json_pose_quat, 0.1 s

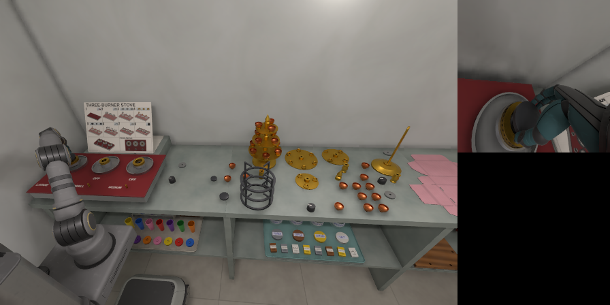R 509 399 1001, 0 0 -100, 80 60 0, 54, tips 13 6 105, 18 72 105, 4 72 105. Base. Camera -296 -596 1678, 78 9 -61, 8 -100 -4
{"arm": {"position": [0.509, 0.399, 1.001], "rotation": [0.002, 0.445, 0.896, -0.002], "gripper": 0.054, "thumb": [0.013, 0.006, 0.105], "index": [0.018, 0.072, 0.105], "middle": [0.004, 0.072, 0.105]}, "base": [0.000, 0.000, 0.000]}

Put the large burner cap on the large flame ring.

{"arm": {"position": [0.509, 0.398, 0.996], "rotation": [0.008, 0.445, 0.896, -0.006], "gripper": 0.039, "thumb": [0.013, 0.020, 0.104], "index": [0.018, 0.063, 0.105], "middle": [0.003, 0.068, 0.105]}}
